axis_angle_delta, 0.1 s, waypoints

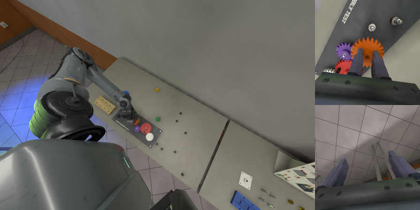R 20 -440 95, 0 0 -100, 0 100 0, 94. L 155 312 87, 0 0 -100, 69 72 0, 23. Base. Head 54 69. Camera 193 45 929, 21 29 -93, 81 -59 0

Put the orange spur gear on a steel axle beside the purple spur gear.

right position: 0.0 0.0 0.0
left position: 0.0 0.0 -0.4; gripper: 0.0
base: 0.1 0.0 0.0
head: -0.2 0.0
